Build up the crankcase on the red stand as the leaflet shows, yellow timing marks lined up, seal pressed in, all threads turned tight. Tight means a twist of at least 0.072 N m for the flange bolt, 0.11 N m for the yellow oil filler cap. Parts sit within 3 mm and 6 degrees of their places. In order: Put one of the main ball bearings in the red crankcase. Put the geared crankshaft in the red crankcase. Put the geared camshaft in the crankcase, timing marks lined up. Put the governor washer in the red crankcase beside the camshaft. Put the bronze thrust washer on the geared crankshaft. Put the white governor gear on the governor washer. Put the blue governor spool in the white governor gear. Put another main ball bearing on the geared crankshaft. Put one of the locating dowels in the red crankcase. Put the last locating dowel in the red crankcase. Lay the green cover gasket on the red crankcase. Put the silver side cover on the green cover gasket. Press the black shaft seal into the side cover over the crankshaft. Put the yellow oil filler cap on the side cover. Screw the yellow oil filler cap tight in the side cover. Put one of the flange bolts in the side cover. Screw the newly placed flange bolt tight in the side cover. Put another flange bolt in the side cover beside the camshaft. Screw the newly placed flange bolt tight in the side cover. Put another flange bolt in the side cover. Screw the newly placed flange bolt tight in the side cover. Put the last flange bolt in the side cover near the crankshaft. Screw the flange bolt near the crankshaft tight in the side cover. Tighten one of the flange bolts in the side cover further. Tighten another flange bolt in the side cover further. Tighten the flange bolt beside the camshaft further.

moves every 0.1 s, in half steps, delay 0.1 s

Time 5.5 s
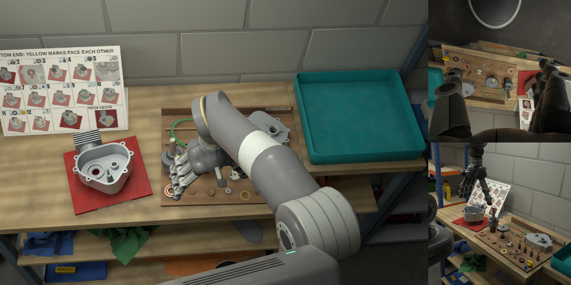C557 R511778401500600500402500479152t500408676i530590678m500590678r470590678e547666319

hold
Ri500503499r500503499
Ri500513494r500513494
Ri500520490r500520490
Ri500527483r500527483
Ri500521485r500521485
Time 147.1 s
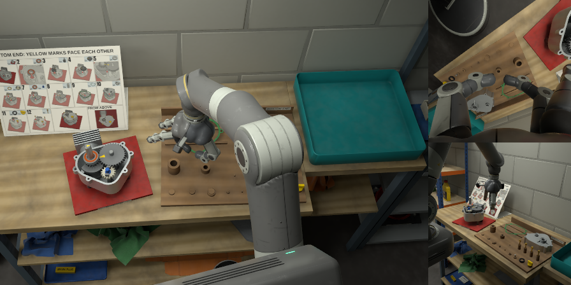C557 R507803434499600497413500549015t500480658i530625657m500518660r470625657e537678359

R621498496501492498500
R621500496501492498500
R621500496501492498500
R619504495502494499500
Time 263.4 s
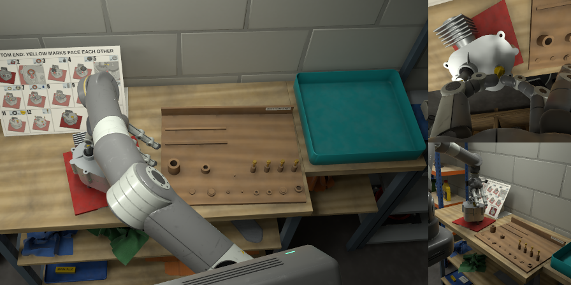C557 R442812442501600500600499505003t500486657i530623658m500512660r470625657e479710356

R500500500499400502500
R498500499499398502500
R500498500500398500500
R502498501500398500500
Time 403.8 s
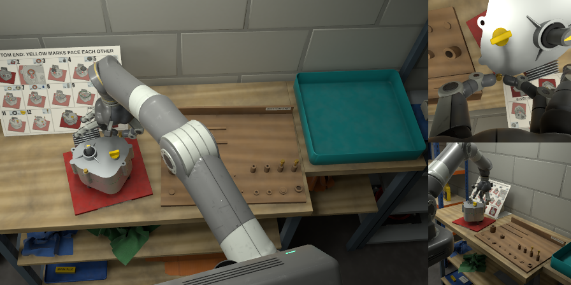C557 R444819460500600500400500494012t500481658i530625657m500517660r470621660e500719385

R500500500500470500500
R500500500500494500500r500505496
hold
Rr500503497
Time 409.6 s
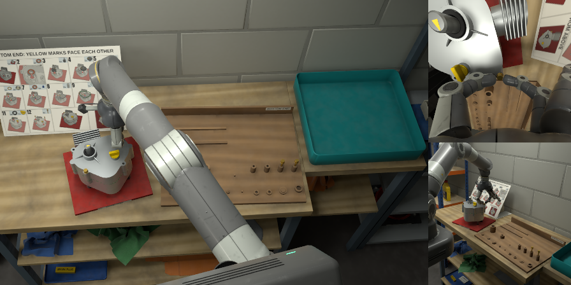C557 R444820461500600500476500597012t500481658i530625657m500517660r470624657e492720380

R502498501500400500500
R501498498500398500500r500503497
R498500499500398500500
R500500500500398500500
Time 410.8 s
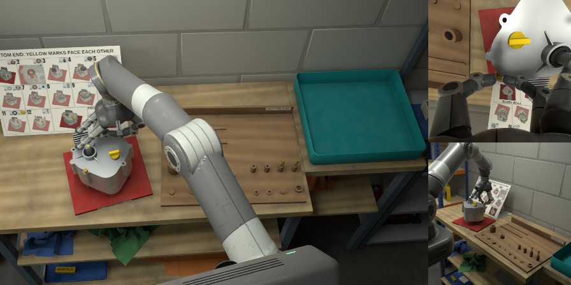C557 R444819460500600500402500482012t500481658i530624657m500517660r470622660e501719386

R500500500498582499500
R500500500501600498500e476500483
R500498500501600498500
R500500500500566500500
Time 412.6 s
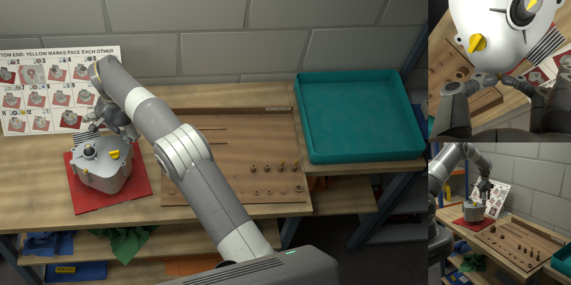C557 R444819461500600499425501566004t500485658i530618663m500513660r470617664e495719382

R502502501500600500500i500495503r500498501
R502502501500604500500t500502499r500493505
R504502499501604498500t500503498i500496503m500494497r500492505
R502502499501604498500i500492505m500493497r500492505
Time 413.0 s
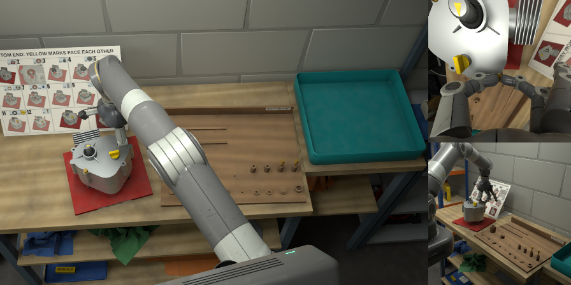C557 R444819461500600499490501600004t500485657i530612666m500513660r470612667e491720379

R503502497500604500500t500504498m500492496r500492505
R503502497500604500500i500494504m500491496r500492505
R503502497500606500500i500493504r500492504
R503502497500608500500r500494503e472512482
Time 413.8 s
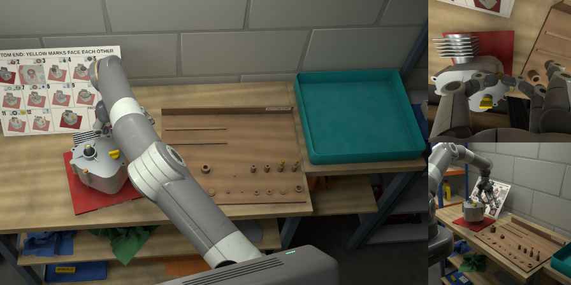C557 R444819461500600499600500503004t500485658i530598675m500512660r470596675e482725373

R499504496501608498500
R499504496499608498500
R499504498500584500500
R499504498500540500500
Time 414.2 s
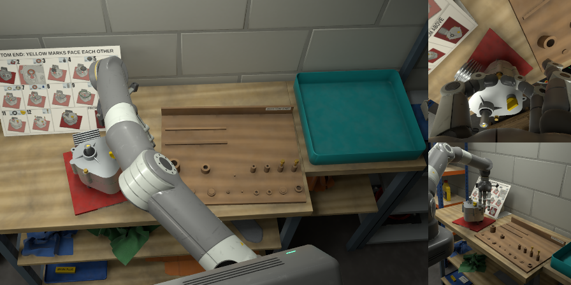C557 R444819460500600499571500429004t500485658i530595676m500512660r470594676e478728370

hold
hold
R499502498500494500500m500495497
R499500498500480500500t500501499m500498499
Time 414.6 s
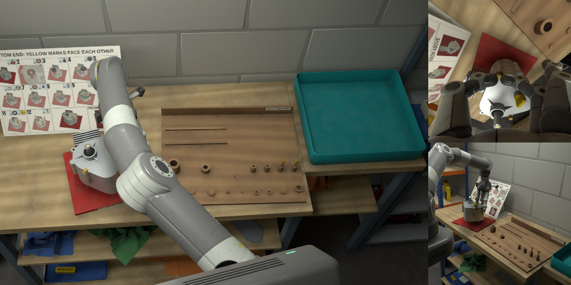C557 R444819460500600500564500423004t500485658i530595677m500512660r470594676e477729370

R501500498500444500500t500499500m500501500
R501500498500410500500t500498500m500502500
R500500500500394500500t500496500m500504500
R501500502500392500500t500497500i500502499m500504500r500502499
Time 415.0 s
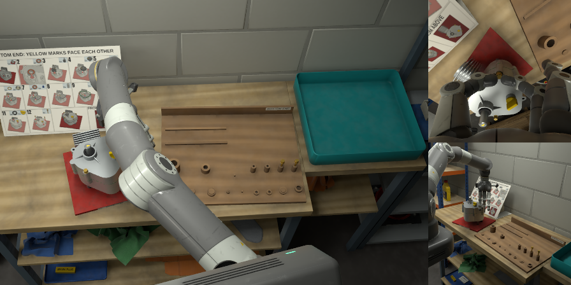C557 R444819460500600500593500463006t500483658i530595677m500513660r470594676e481725372

R499500502500392500500i500516491r500515492
R500500500499392502500i500519489r500517491
R500498500499394502500i500519488r500516490
R502498501500394500500i500515489r500515489
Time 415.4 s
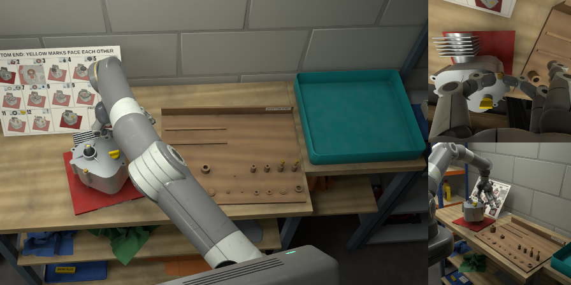C557 R444819460500600500590500544012t500481658i530610668m500516660r470609669e486722375

R500500500500392500500i500511492r500513490
R500500500499392502500e517494513
R500500500499394502500i500503497r500505496
R500500500500394500500
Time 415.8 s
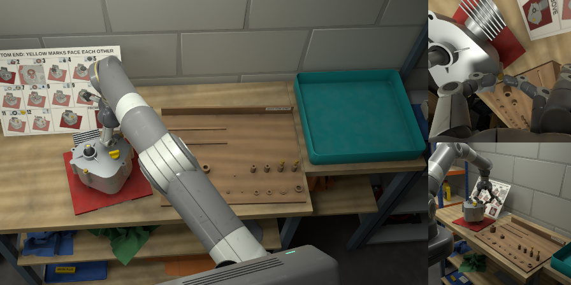C557 R444819460500600500527501596012t500481658i530623659m500516660r470623658e490720378

R500500500500392500500i500503497
R500500500500392500500i500503497
R500500500500396500500
R500500500500398500500
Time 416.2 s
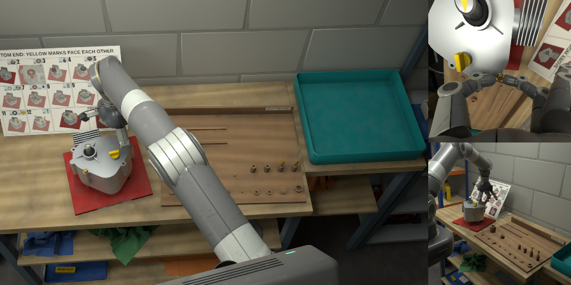C557 R444820460500600500447500585012t500481658i530621660m500516660r470624657e494719381

R500500500500398500500i500503497
R500500500500398500500
R501500498500400500500
R501500498500400500500i500503497
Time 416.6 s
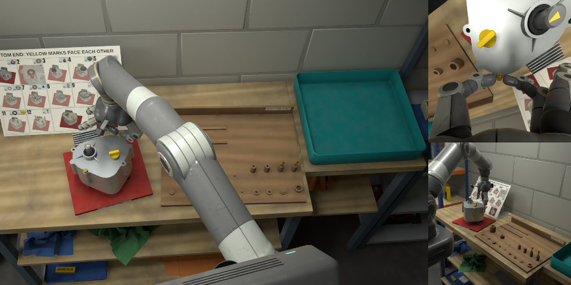C557 R444820460500600500402500522012t500481658i530620662m500516660r470624657e499719384

R500500500500430500500
R500500500500472500500i500503497
Ri500503497
hold
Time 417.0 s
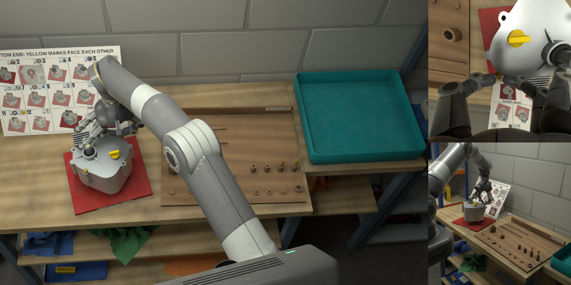C557 R444819461500600500402500481012t500481658i530619662m500516660r470624657e500719386

Ri500506494
Ri500507494
hold
Rt500505500m500495500
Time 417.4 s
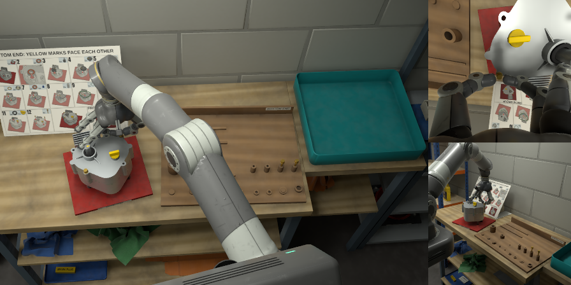C557 R444820461500600500402500481012t500481658i530621661m500516660r470624657e500719386

R501500498500498500500
Rt500505500m500495500
Rt500499500m500495500
Rt500500499m500498499
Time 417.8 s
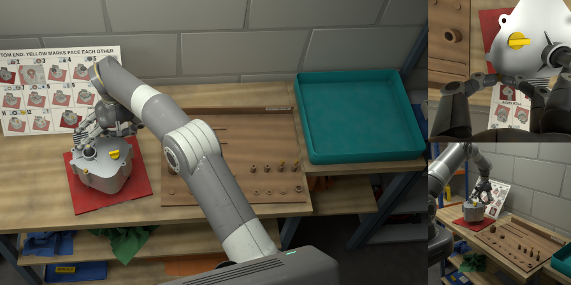C557 R444819460500600500402500480005t500484658i530624657m500512660r470624657e500719386

R500502500t500502498i500498502m500495497r500496503
R502502501500502500500i500496504m500497497r500493506
R502500501500506500500t500504499i500494505m500496498r500492506
R502500501500522500500i500495504r500493505
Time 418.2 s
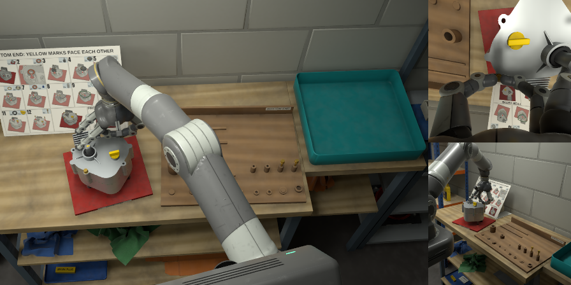C557 R444820460500600500402500481004t500484657i530622660m500511659r470620661e500719385

R501502502500560500500t500503499i500495504m500495498r500493505
R499502502500592500500t500503498i500493505m500494497r500494504
R502502501500604500500t500504498i500492505m500493497r500493504
R502502501500604500500i500492505m500492496r500493505
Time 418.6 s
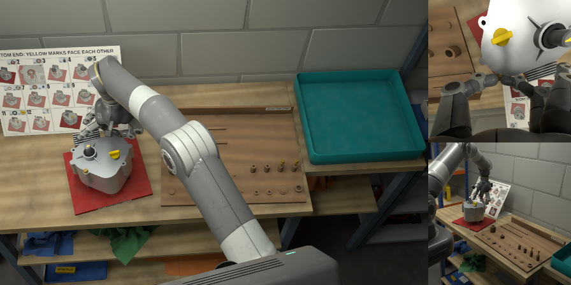C557 R444819460500600500405500532003t500485658i530614666m500511660r470611667e497719383

R502502501498604499500t500505498i500492505m500491496r500494504
R504504499498604499500i500492505r500493504
R504504499501604498500i500492505r500492505e474504482
R504504499501604498500i500493504r500492504
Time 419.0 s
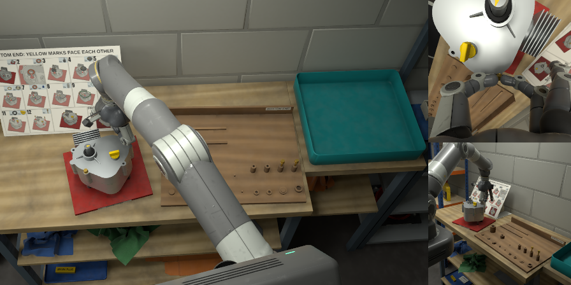C557 R444819461499600499457500590003t500485658i530604672m500512660r470603672e493720381

R505504497500606500500
R505504497500608500500i500497501m500490495r500496502
R503504497499610498500
R504504495499610498500i500497501
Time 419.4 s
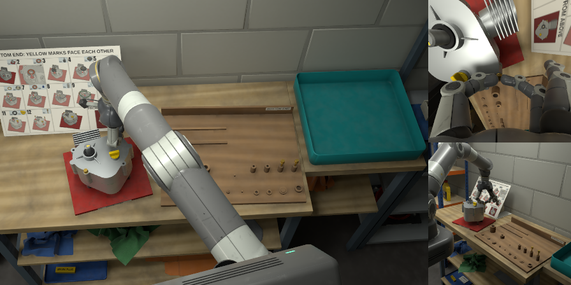C557 R444819461500600500536500593004t500485658i530598675m500512660r470596676e488722378

R504504495500608500500
R504504495500608500500
R502504494500610500500
R499504496501608498500
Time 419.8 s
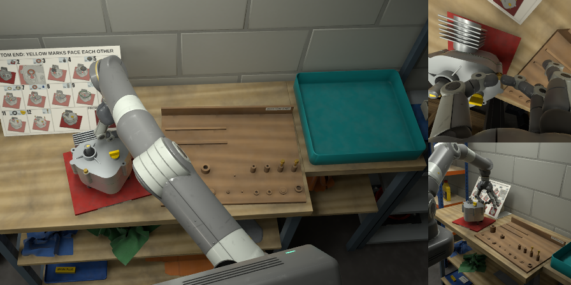C557 R445819461500600500594501535004t500485658i530596676m500512660r470595676e484723374

R499504496499608498500
R499504496498610499500
R499504496500610500500e472520480
R499504496500604500500
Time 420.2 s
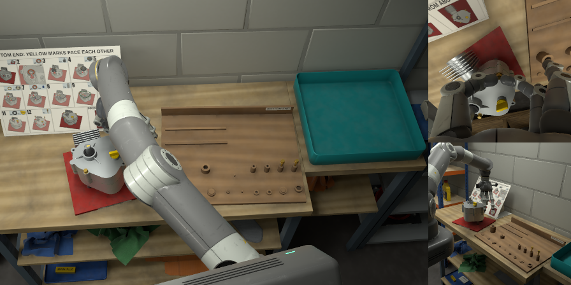C557 R445819461500600499589500454004t500485658i530596676m500511660r470595676e479727371

R499504496501566498500
R499504498500524500500
hold
hold
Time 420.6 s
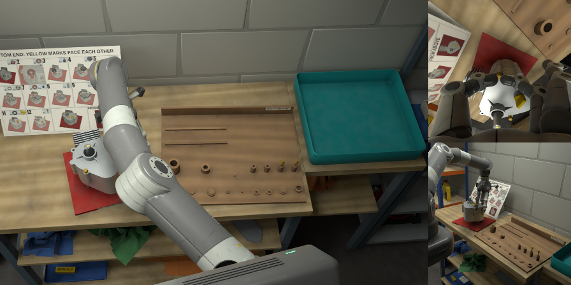C557 R445819460499600500563500422004t500484658i530596676m500511660r470595676e477729370

R499502498499494498500t500503498m500495497
R499502498498482499500t500501500m500499500
R499502498500444500500t500499500m500501500
R499502498500408500500t500497500m500503500
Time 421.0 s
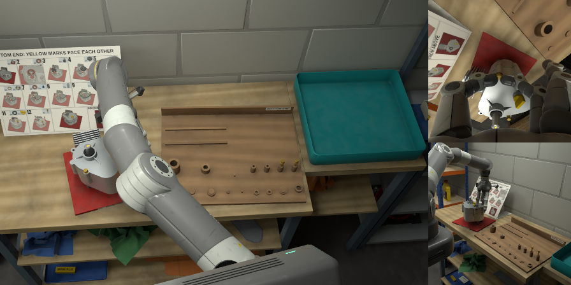C557 R445819460500600499572500430004t500484658i530596676m500511660r470595676e478728371

R501500498500394500500t500496500m500504500
R500500500499392502500
R500498500499392502500t500499500i500511494m500503500r500511494
R501498502500392500500i500517491r500517491
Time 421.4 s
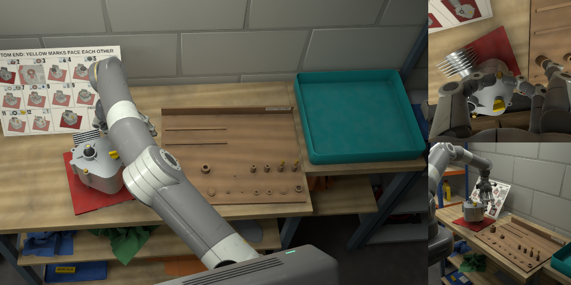C557 R444820460500600499600500504011t500481658i530596676m500515660r470596676e483724374

R499500502500394500500i500517490r500522486
R498500499499394502500i500516489r500515489
R500500500499392502500i500512490r500511491
R502498501500392500500i500509493r500507494
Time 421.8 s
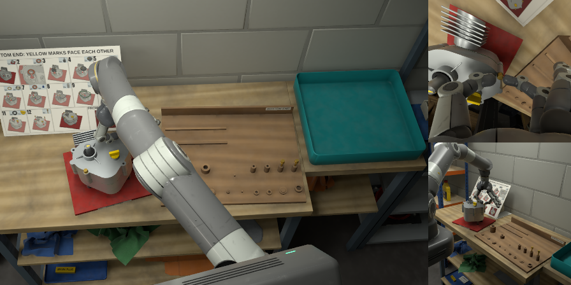C557 R444820460500600499564500577012t500481658i530618663m500517660r470618662e488721377

R500498500500394500500i500505496r500505496
R500500500499394502500
R500500500499394502500
R500500500500394500500
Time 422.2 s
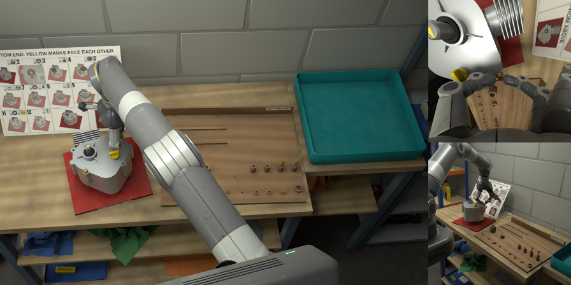C557 R444820460500600500486500599013t500481658i530625657m500517660r470625657e493719380

R500500500500394500500e512500509
R500500500500396500500
R499500498500398500500
R500500500500400500500
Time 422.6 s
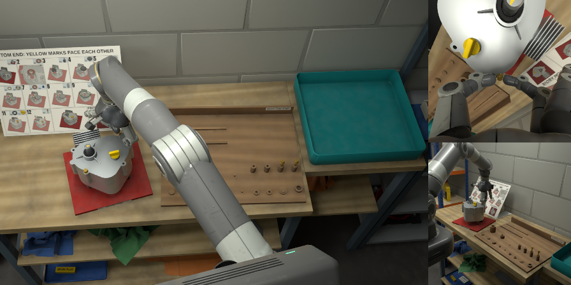C557 R444820460500600500418500557012t500481658i530624657m500517660r470625657e496719383

R500500500500400500500
R502500501500400500500
R501500498500430500500
R501500498500472500500
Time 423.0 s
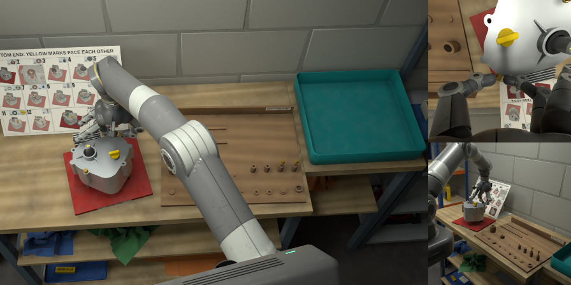C557 R444820460500600500401500486012t500481658i530624657m500517660r470625657e500719385

hold
Ri500502498
R502500501
R502500501500532500500i500500499
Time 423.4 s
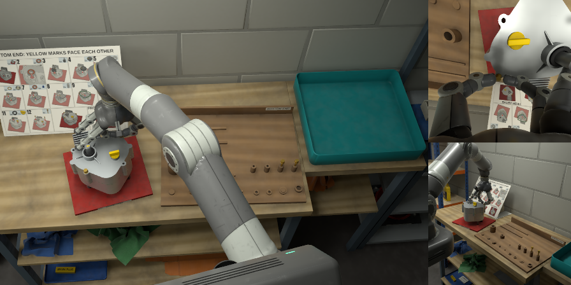C557 R444820460500600500402500480012t500481658i530625657m500517660r470625657e500719385

R501500502500574500500
R500500500500596500500i500502498
R500500500500602500500
R500498500500572500500
